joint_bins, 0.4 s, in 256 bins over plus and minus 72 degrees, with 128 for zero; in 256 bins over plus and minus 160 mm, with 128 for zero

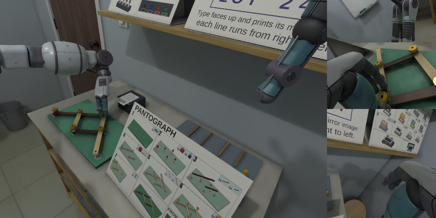R joints 149 38 -81 117 -92 115 -78, 590 -99 522, 0 -1 -100, 87 -50 0, 119, tips 21 -14 152, 30 130 154, 6 130 155. L joints 78 83 -63 81 126 -95 -114, 516 619 67, -3 -8 -100, 32 94 -9, 33, tips 23 -32 153, 34 -85 155, 9 -86 155. Torso joints 435. Base. Camera 334 -136 609, 48 66 -58, 83 -56 6

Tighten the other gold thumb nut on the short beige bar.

128 128 128 128 128 128 128 255 128 128 128 128 128 128 128 128 128 128 135 130 135 132 132 137 69 127 128 128 128 128 128 128 129 128 128 128 128 128
